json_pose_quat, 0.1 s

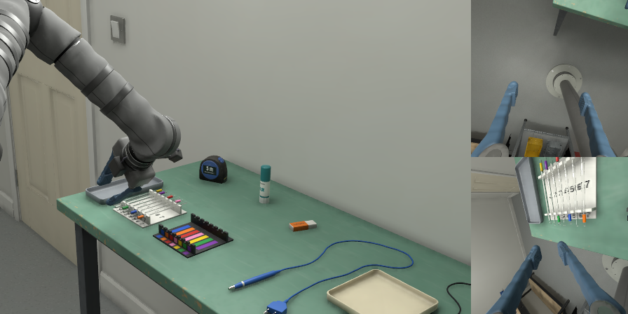R 556 -192 91, 38 61 -70, -35 -60 -72, 34. L 412 94 236, 0 0 -100, -46 -89 0, 124. Camera -591 -813 645, 90 26 -34, 29 -96 3
{"right": {"position": [0.556, -0.192, 0.091], "rotation": [0.374, -0.888, 0.243, -0.109], "gripper": 0.034}, "left": {"position": [0.412, 0.094, 0.236], "rotation": [0.001, 0.971, -0.237, 0.000], "gripper": 0.124}}

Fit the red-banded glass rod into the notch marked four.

{"right": {"position": [0.531, -0.201, 0.137], "rotation": [0.378, -0.888, 0.241, -0.105], "gripper": 0.074}}
